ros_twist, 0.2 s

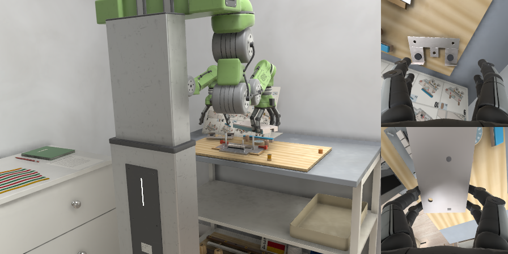R 514 -112 128, 0 -1 -100, 92 -39 0, 83, tips 18 -50 147, 18 49 147, -18 49 147, -18 -50 146. L 659 244 100, 0 0 -100, -38 93 0, 126, tips 18 74 147, 18 -74 146, -18 -74 147, -18 74 147. Base. Camera -973 -782 485, 79 58 -21, 58 -81 -5

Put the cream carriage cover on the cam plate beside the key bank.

right_twist: {linear: {x: 0.020, y: 0.092, z: 0.000}, angular: {x: 0.03, y: -0.03, z: 0.67}}
right_gripper: {position: 0.068}
right_thumb: {thumb_x: 0.000, thumb_y: 0.000, thumb_z: 0.000}
right_index: {index_x: 0.000, index_y: 0.000, index_z: 0.000}
right_middle: {middle_x: 0.000, middle_y: 0.000, middle_z: 0.000}
right_ring: {ring_x: 0.000, ring_y: 0.000, ring_z: 0.000}
left_twist: {linear: {x: 0.000, y: 0.002, z: -0.001}, angular: {x: 0.00, y: 0.00, z: 0.00}}
left_gripper: {position: 0.126}
left_thumb: {thumb_x: 0.000, thumb_y: 0.000, thumb_z: 0.000}
left_index: {index_x: 0.000, index_y: 0.000, index_z: 0.000}
left_middle: {middle_x: 0.000, middle_y: 0.000, middle_z: 0.000}
left_ring: {ring_x: 0.000, ring_y: 0.000, ring_z: 0.000}
cmd_vel: {linear: {x: 0.000, y: 0.000}, angular: {z: 0.00}}
